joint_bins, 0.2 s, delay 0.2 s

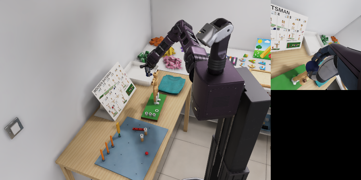R joints 17 101 -66 99 43 -47 121, 266 -602 352, 0 1 -100, 13 -99 -1, 26, tips 12 20 104, 21 58 105, 5 58 105, -9 36 47, -18 35 43. Torso joints 922. Base. Camera 392 758 1335, -1 -77 -63, -99 8 -8

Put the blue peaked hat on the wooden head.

129 127 130 120 146 115 134 33 128 128 128 128 128 128 128 128 128 128 128 128 128 128 128 128 128 128 128
